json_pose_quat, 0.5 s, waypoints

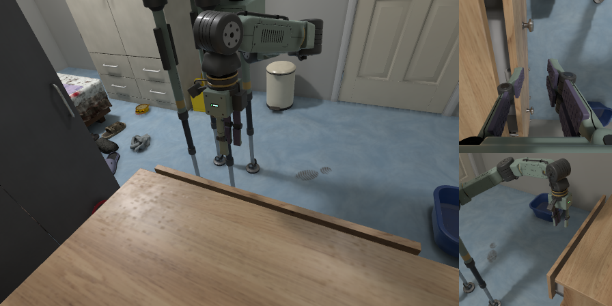R 379 -591 853, -1 -5 -100, 0 100 -5, 34. Camera 623 -1004 1223, -39 66 -64, 89 44 -10
{"arm": {"position": [0.379, -0.591, 0.853], "rotation": [0.003, 0.000, -1.000, 0.024], "gripper": 0.034}}

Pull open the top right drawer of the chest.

{"arm": {"position": [0.404, -0.641, 0.784], "rotation": [-0.001, -0.001, -0.999, 0.034]}}
